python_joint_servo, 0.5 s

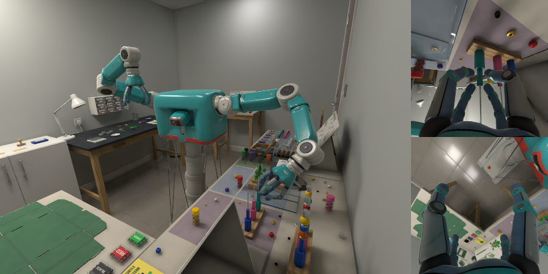R joints 107 36 -50 96 115 -114 2, 350 -60 398, 0 0 -100, 0 100 0, 126, tips 0 -73 123, 72 0 123, 0 72 123, -72 0 123. L joints 21 103 -60 80 -11 59 22, 361 573 86, 37 -60 -71, 36 79 -49, 27, tips 0 21 123, 22 0 124, 0 -20 123, -20 0 123. Torso joints 425. Base. Camera 983 733 496, -80 -52 -29, -53 85 -5
right.servo_j([1.871, 0.631, -0.871, 1.679, 2.002, -1.986, 0.043])
right.gripper.move(0.126)
right.move_thumb(0.000, -0.073, 0.123)
right.move_index(0.072, 0.000, 0.123)
right.move_middle(0.000, 0.072, 0.123)
right.move_ring(-0.072, 0.000, 0.123)
left.servo_j([0.368, 1.798, -1.039, 1.391, -0.196, 1.030, 0.389])
left.gripper.move(0.027)
left.move_thumb(0.000, 0.021, 0.123)
left.move_index(0.022, 0.000, 0.124)
left.move_middle(0.000, -0.020, 0.123)
left.move_ring(-0.020, 0.000, 0.123)
torso.move(0.425)
base.move(0.000, 0.000, 0.000)

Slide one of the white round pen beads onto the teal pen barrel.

left.servo_j([0.355, 1.903, -1.028, 1.302, -0.189, 1.240, 0.325])
left.gripper.move(0.028)
left.move_middle(0.000, -0.021, 0.123)
left.move_ring(-0.021, 0.000, 0.123)
